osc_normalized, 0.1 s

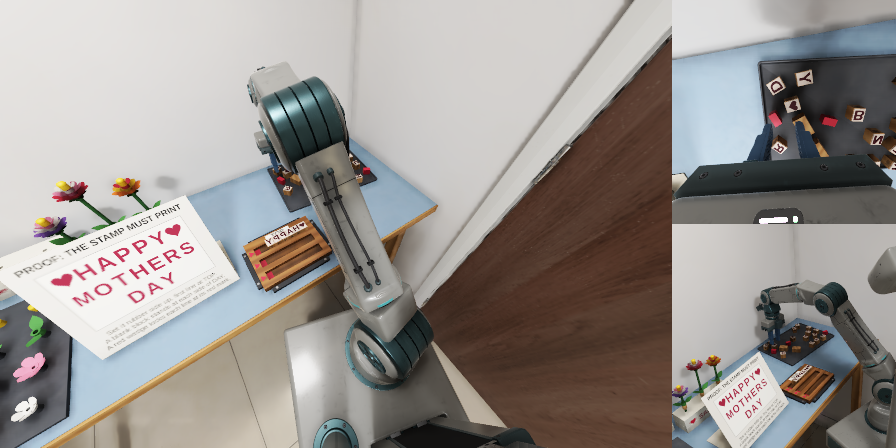R 619 126 72, -1 0 -100, 24 -97 -1, 32. Camera -4 129 530, 59 -18 -79, -28 -96 0

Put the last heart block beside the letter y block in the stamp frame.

[0.043, -0.012, -0.024, 0.004, -0.002, 0.063, 0.42]
